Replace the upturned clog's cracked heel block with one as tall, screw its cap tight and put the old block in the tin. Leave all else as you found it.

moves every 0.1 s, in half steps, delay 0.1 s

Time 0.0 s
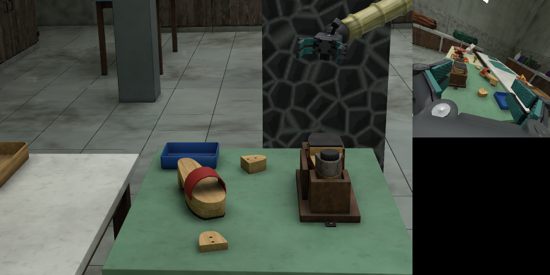C518 R581605763461507408408491539112e713566851

hold
B500500505
B500500517
R499500498 B500500533
R497500495 B500500548
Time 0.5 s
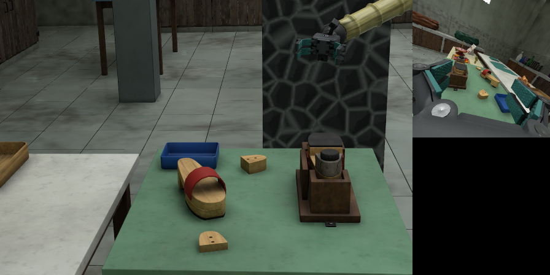C518 R578605758464507407407491536112e709566851

R497500495 B500500559
R497500495 B500500566
B500500568
B500500567
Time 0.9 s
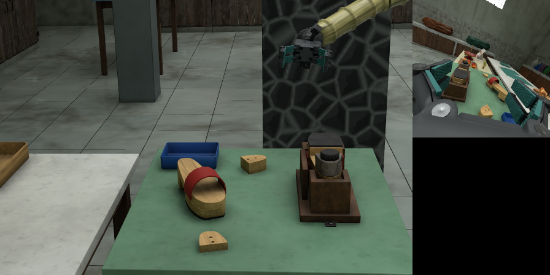C518 R564605732481507402402491518112e679566847

B500500560
B500500550
B500500536
B500500519
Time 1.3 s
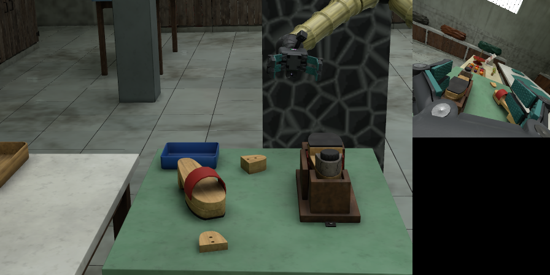C518 R557605705498507400400491501112e648566838

R502498503
R503498505
hold
hold
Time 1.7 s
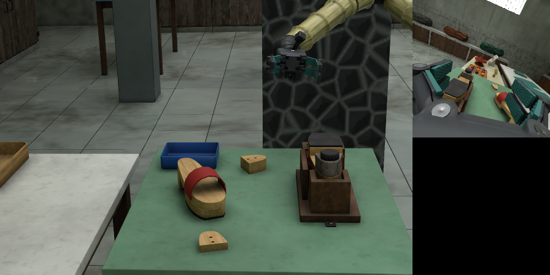C518 R557605703500507400400491500112e643566836

hold
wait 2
R501500497
R504500491503496501500
R507500484506492499500e489490490
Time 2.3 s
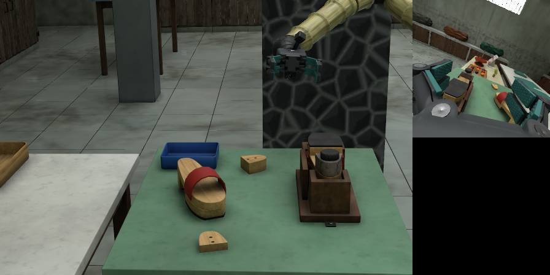C518 R557605703500507400400491500112e644566836

R510498478509490499500e485488486
R511500472512488500500e480482482
R515502466515486498500e475476473
R518504459520482498500e469474467
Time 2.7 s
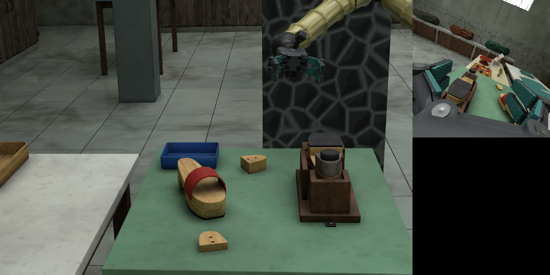C518 R559605699507513401401492492112e640563833

R522506454522480498500e464472463
R522510452526478496500e460468456
R523514449528478497500e456468449
R522516447532478499500e454470446
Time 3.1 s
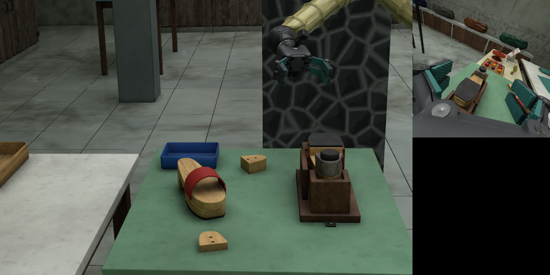C518 R563607689521528406403496477112e632557825

R524518446537478499500e453468440
R521522446539478500500e448468433
R519526447540480502500e448470428
R517526446541482503500e448472424
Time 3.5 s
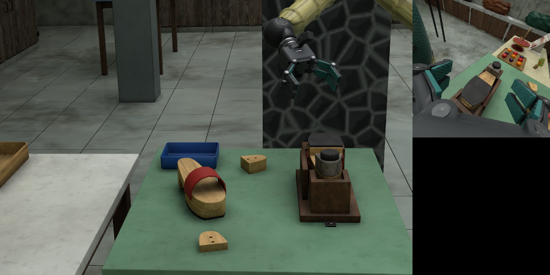C518 R568611678536551422408505461112e622551812

R512526446543486505500e447478422
R508526447545488508500e449480419
R503524447544490511500e451484417
R502522445541492515500e453488416
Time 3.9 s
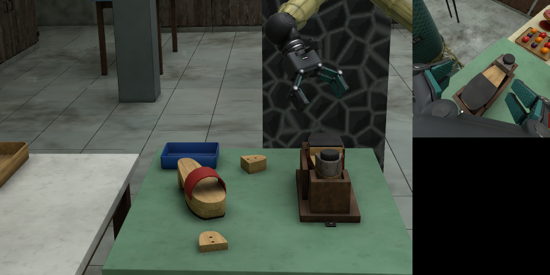C518 R570617666541574446412516454112e610546795

R498518445538494517500e454490415
R495516445536498518500e460492417
R494514443533500520500e463496418
R493510441528502520500e466500423
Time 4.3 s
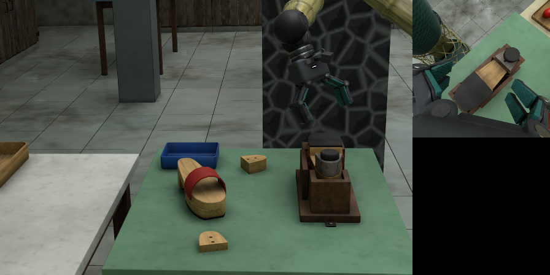C518 R570621655534590472412519456112e601544777

R491506442525502522500e470502427
R491504445520502523500e474504432
R494502448517504520500e478504439
R495500452514504520500e481504444
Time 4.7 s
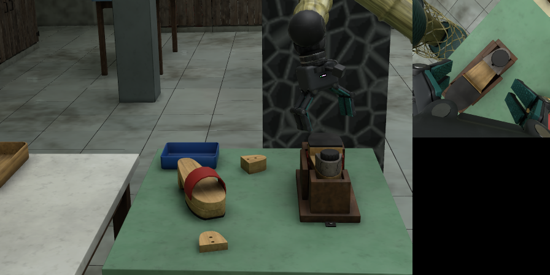C518 R568623642519598490409513461112e594544760

R495498456511504519500e485506451
R497496460507504516500e487506459
R499498468505504513500e489506467
R497498476503502510500e493504476
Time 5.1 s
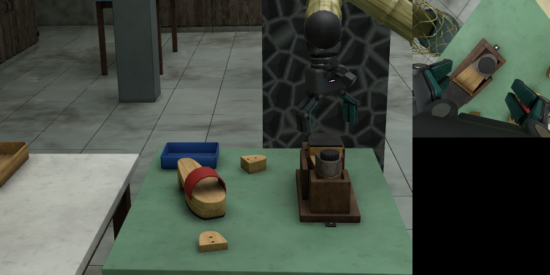C518 R567623632505600498407504465112e590546749

R500500484501502506500e495502484
R499498491e498500492
R501498497501500502500e501500497
hold
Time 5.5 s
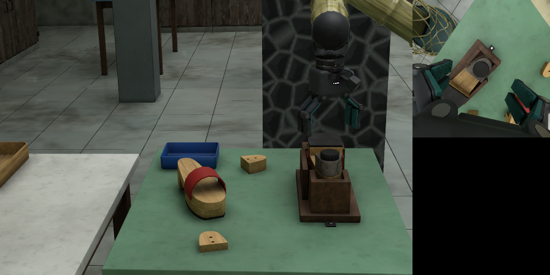C518 R567622629501600500406500466112e589546745

hold
hold
R500500500
R500502500500500500460
R502516499500504500460
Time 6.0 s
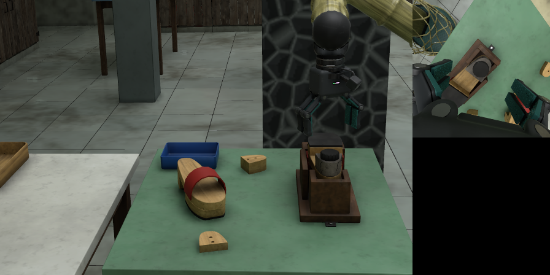C518 R567622629500600500406500466112e589546745

R505538497498508501460
R504550495498508501463e488516495
R503548498500504500500e485520495
R502534499
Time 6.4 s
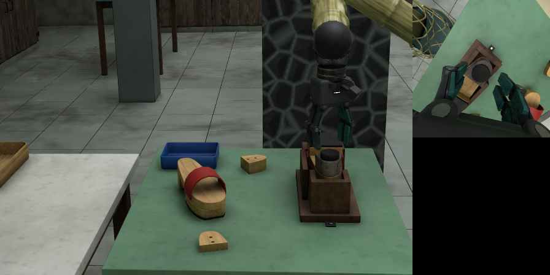C518 R568629628500600500405500470060e588548744

R500518500
R500506500
hold
R502500499
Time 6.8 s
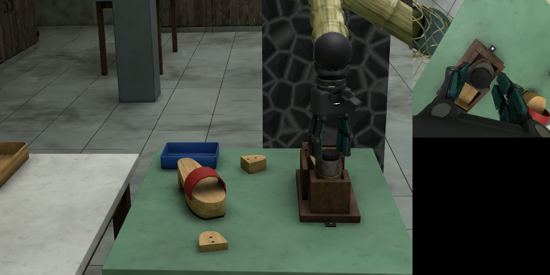C518 R568634628500600500404500471060e586549744

hold
hold
hold
R500500500500494500473
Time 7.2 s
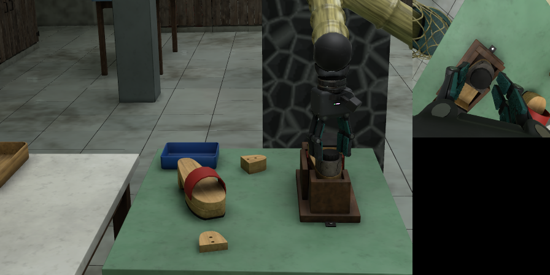C518 R568634628500600500404500471060e586549744

R502500499500482500500
R502500499500446500500e484528507
R502500499499410498500e473548514
R498502501499396498500e473552514
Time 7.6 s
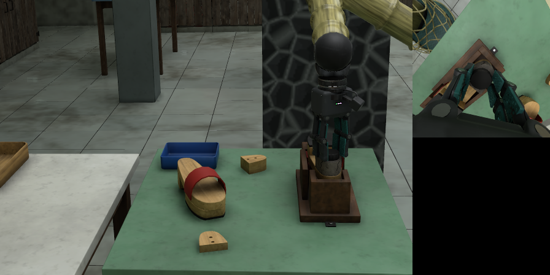C518 R568634628500600500412500453041e585552744

R498500501499394498500e477548512
R500500500500394500500e477548509
R500502500500394500500e478546506
R502500499501394497500e480544502
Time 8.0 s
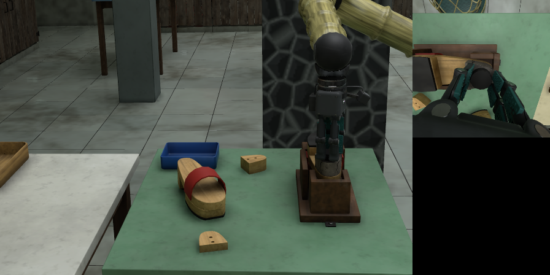C518 R568634628500600499472499404041e580563747

R501500497501396497500e482542501
R501502497502396499500e484540500
R502502499500394500500e485540502
R501502497501394497500e486538499
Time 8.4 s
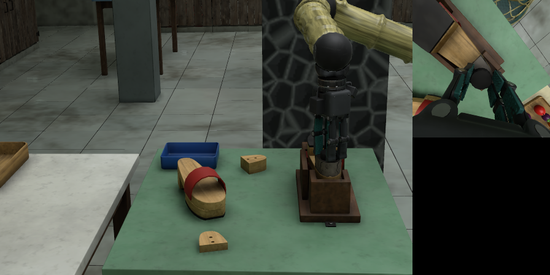C518 R568634628500600500548500412041e576572748

R501502497501394497500e487536498
R501502497499394498500e487538498
R502502496499394498500e488538500
R502502496501396497500e489534497
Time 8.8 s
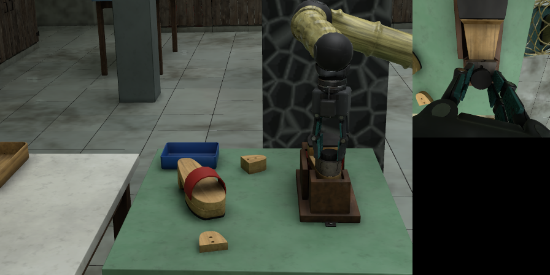C518 R568634628499600500596501474041e573579748

R502502496501394497500e489536497
R502502496500394496500e489536497
R502502496500394496500e491534496
R502502496500394496500e491532493
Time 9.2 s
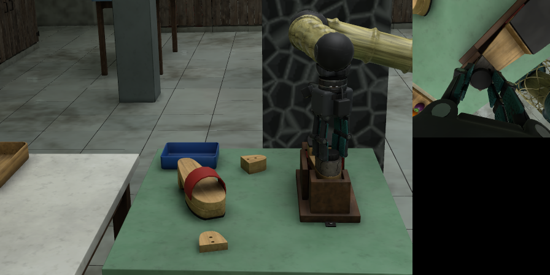C518 R567634628499600500587501550041e571586748

R504502495501394497500e492530495
R505502497501394497500e493528492
R502502496502394496500e493528492
R502502496502394496500e493528488
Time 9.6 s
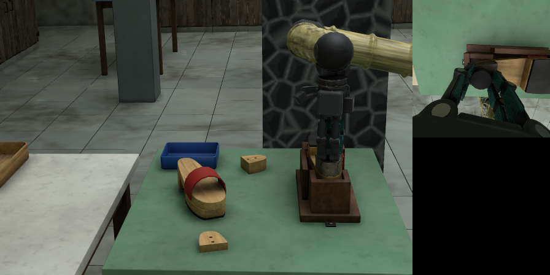C518 R568634628499600499525501597041e569593748

R502502496501396497500e494526490
R502502499502396499500e495524491
R502502499502396499500
R502502499502398499500e496520493
